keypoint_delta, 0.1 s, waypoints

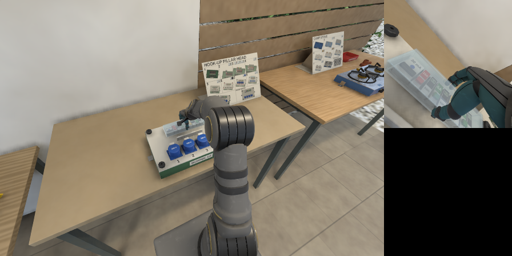R -40 572 614, -4 100 8, -41 -9 91, 53, tips 12 6 104, 17 71 105, 3 71 105. Base. Camera 666, 0 70 71, 100 0 0

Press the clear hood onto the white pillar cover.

R499502502494499513507502486t503534493i499478496m501488497 B500501500
